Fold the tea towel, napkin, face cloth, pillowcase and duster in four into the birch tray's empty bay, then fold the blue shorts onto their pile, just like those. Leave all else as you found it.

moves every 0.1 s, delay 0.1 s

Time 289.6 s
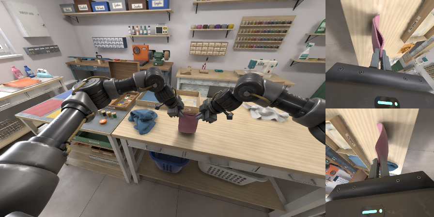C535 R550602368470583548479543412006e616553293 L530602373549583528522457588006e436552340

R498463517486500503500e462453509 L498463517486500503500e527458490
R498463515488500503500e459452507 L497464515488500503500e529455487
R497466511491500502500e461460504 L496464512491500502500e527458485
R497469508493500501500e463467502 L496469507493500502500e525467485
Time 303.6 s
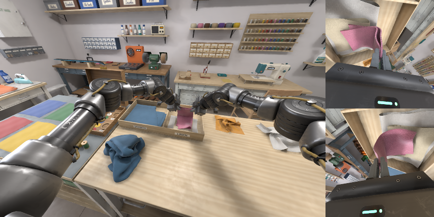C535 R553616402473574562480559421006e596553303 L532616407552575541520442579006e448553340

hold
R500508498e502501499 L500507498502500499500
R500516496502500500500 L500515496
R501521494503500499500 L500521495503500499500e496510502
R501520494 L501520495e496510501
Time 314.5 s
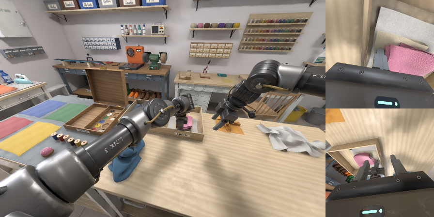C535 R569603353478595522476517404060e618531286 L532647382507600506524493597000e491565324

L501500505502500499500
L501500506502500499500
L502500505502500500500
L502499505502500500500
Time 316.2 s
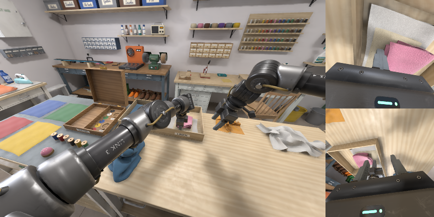C535 R569603353479595522476517404060e618531286 L533645385508599510524488596000e492566323

L495474496499500496500
L494463496500501494520
L493458496501501494500
R499499500 L489461493501501494514
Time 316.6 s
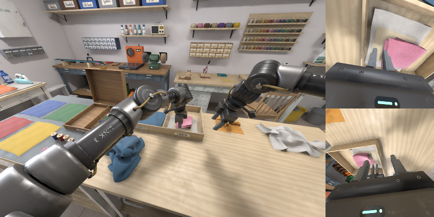C535 R569603353478595522476517404060e618531286 L531632384514599510524487596020e480551330

L482467489500500495500
L476472486500501496510
L473475485500501496500
L473475485500501496510
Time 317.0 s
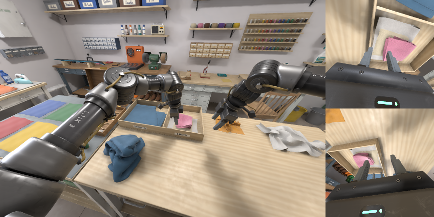C535 R569603353478595522476517404060e618531286 L524621380519598510524485596040e465542334

L473476485499500496500e454480502
L473475484499501497510
L473476484499501497500
L473475485500501497510
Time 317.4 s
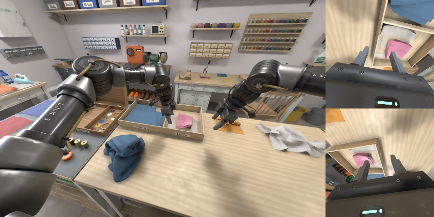C535 R569603353478595522476517404060e618531286 L513611374525596510524484596060e446534336

L473475485500500496500
L479481488499500497500
L488490493
hold
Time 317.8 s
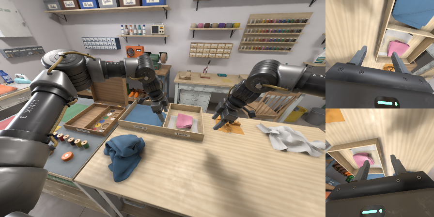C535 R569603353479595522476517404060e618531286 L504603369529595510523483596070e429529334

hold
L501500501
hold
B500500497
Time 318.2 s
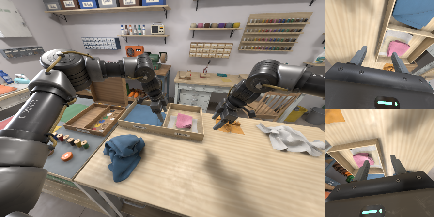C535 R569603353478595522476517404060e617531286 L504603369529595510523483596070e428529334

B500500491
B500500484
B500500478
R502500499 L502500499 B500500471
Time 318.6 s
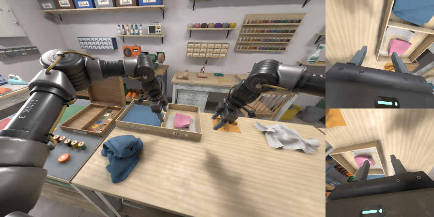C535 R569603353479595522476517404060e618531286 L504603369529595509523483596070e429529334

B500500465
L501500499 B500500459
B500500454
R501500500 B500500448
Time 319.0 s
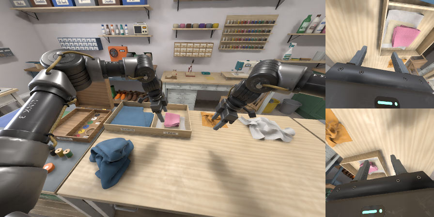C535 R569603352479595522476517404060e617531288 L504603369529595509524483596070e427529333

L501499500 B500500443
R501500499 L501499500 B500500438
B500500434
R501500499 L501500499501501500500 B500500430
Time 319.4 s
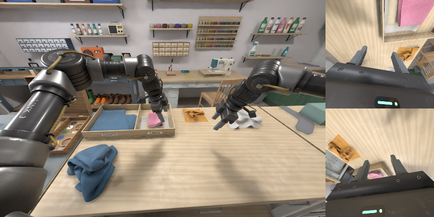C535 R569603352479595522476517404060e618531286 L504603369529595509524483596070e429529334

B500500426
B500500422
B500500419
B500500417
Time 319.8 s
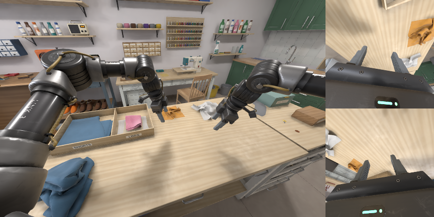C535 R569603352479595522476517404060e616531289 L504603369529595510524483595070e426529332

B500500416
R500499499 B500500413
B500500413
B500500412
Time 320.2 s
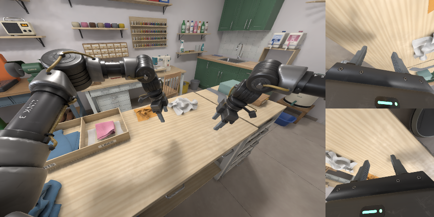C535 R569603352478595522476517404060e618531285 L504603369529595510524483595070e429529334

B500500412
B500500412
B500500413
B500500414
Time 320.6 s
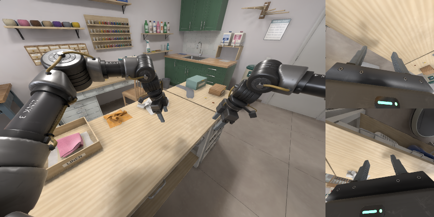C535 R569603352478595522476517404060e618531285 L504603369529595510524483595070e429529334

B500500416
B500500419
B500500421
B500500423
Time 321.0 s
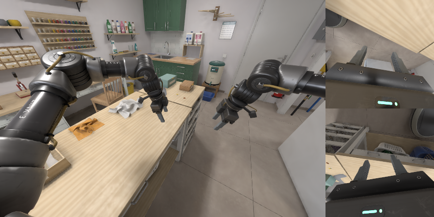C535 R569603352478595522476517404060e618531286 L504603369529595510524483595070e429529334

B500500428
B500500432
B500500437
B500500441
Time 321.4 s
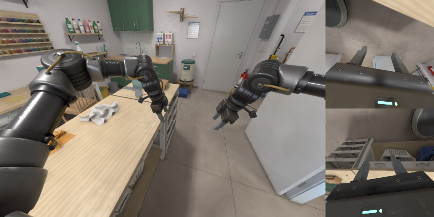C535 R569603352478595522476517404060e616531288 L504603369529595510524483595070e426529333

R498500500 B500500446
L499499500 B500500452
B500500458
L498500500 B500500463
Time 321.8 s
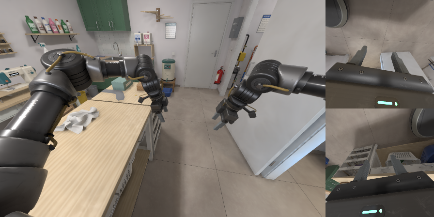C535 R569603352478595522476517404060e617531288 L504603369529595510524483595070e427529333

B500500469
R499499500 B500500476
B500500482
R498500501 L498500500 B500500488
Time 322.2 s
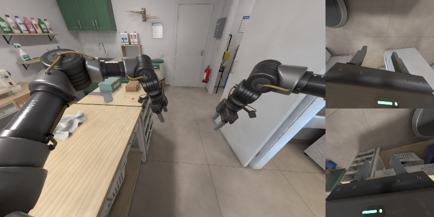C535 R569603353478595522476517404060e617531287 L504603369529595510524483595070e428529334

hold
R499500500 B503500499
B508500501
B514500501
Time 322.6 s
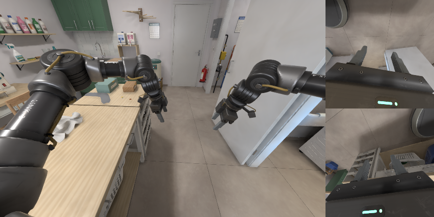C535 R569603353479595522476517404060e618531286 L504603369529595510524482595070e429529334

L501501502499499500500 B521500501
B527500500
B533500500
B539500500
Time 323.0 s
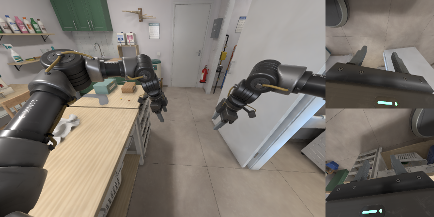C535 R569603353479595522476517404060e618531286 L504603369529595510523483596070e429529334

B544500501
B549500501
B554500501
B559500501
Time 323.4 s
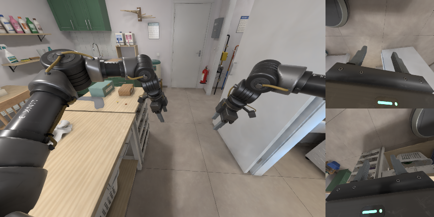C535 R569603353479595522476517404060e617531284 L504602369529595510523483596070e428529332

B562500501
B565500500
B568500500
B570500501
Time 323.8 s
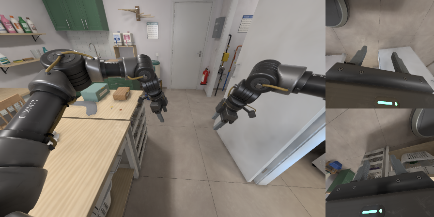C535 R569603353479595522476517404060e617531283 L504603369529595510523483596070e428529331

B572500501
B574500501
B573500501
B574500501
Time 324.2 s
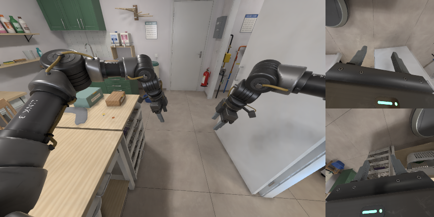C535 R569603353479595522476517404060e617531282 L504603369529595510523483596070e428529330

B573500501
B572500501
B570500501
B568500500
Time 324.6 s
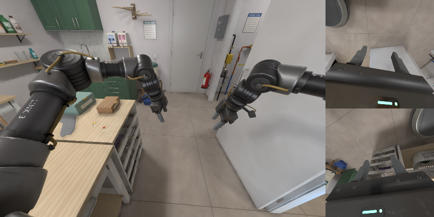C535 R569603353478595522476517404060e618531286 L504603369529595510523483596070e429529334

B566500500
B561500501
B558500501
B553500501
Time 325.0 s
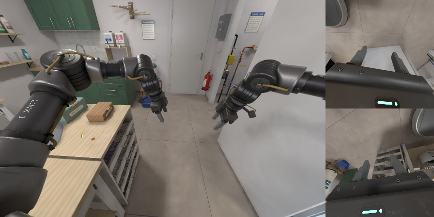C535 R569603352478595522476517404060e617531283 L504603369529595509523483596070e428529331

B549500500
B544500500
B539500500
B532500501
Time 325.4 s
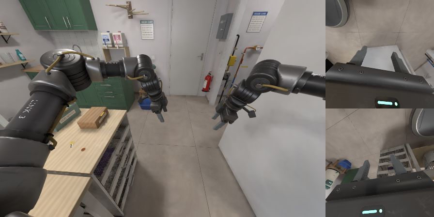C535 R569603352478595522476517404060e617531284 L504603369529595509523483596070e428529332

B527500501
B521500500
B515500500
B508500500
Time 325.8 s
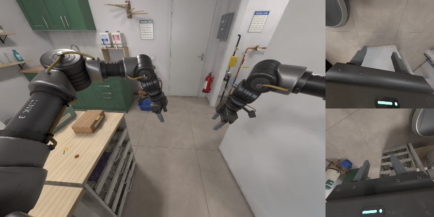C535 R569603352478595522476517404060e618531286 L504603369529595509523483596070e429529334

B502500501
B500500504
B500500511
B500500518
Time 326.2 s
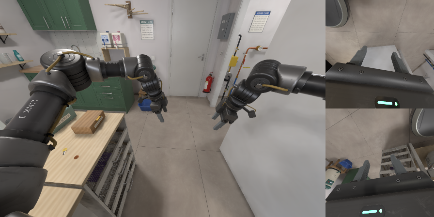C535 R569603353478595522476517404060e618531286 L504603369529595510523483596070e429529335

B500500525
R498500502 B500500531
L498500500 B500500537
B500500543
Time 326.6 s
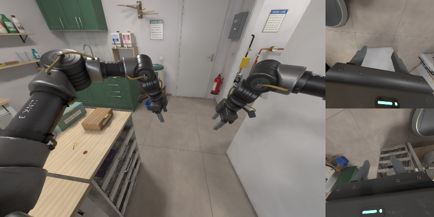C535 R569603353478595522476517404060e618531284 L504603369529595510524483596070e430529335

R499500499 B500500548
B500500554
L499500500 B500500559
B500500565
